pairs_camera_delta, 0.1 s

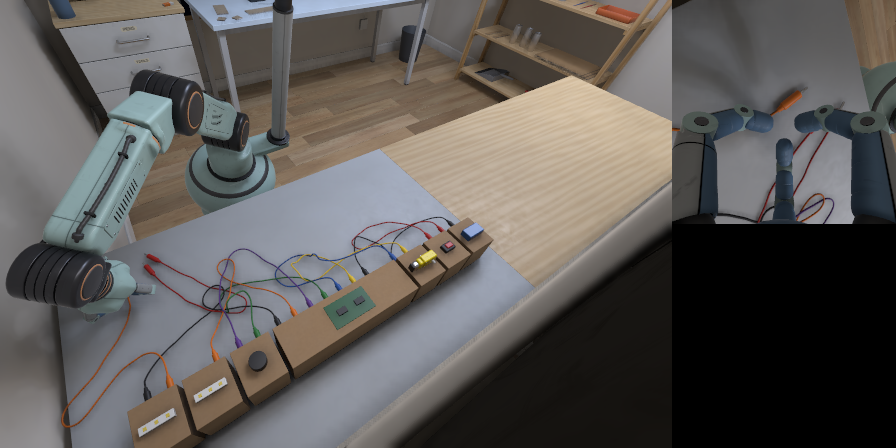R -436 138 625, -31 28 91, 46 -79 40, 24, tips 0 -20 133, 17 10 132, -17 10 133. Base. Camera 636, 6 -63 -78

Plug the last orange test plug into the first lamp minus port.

position x=-8 y=+7 z=+21 rotation rx=-0.2 ry=+0.0 rz=-0.7 grip=+1 thumb thumb_x=+0 thumb_y=+0 thumb_z=+0 index index_x=+0 index_y=+0 index_z=+1 middle middle_x=+0 middle_y=+0 middle_z=+0 | base forward=+0 left=+0 turn_left=+0.0
